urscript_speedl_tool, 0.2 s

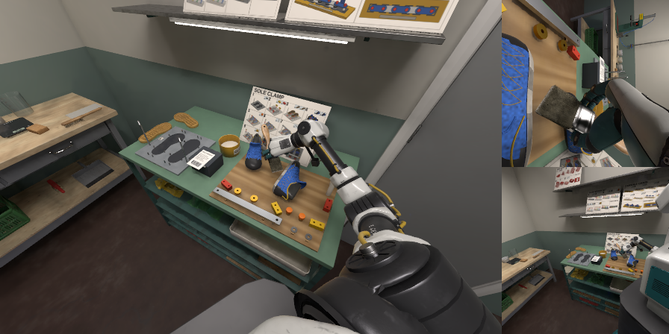R 98 545 611, -19 81 56, -95 -1 -30, 45, tips 16 16 124, 24 76 125, 7 77 125, -10 43 56, -22 42 51. Base. Head -30 45. Camera 670, 0 71 70, 100 0 0

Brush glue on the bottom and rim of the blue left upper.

speedl(in_tool([0.048, -0.043, -0.028, 0.01, -0.04, 0.00]), a=5)
rq_move(174)
set_thumb([0.000, 0.000, 0.000])
set_index([0.000, 0.000, 0.000])
set_middle([0.000, 0.000, 0.000])
set_ring([0.000, 0.000, 0.000])
set_little([0.000, 0.000, 0.000])
set_base([0.000, 0.000, 0.00])
set_head([0.00, 0.00])
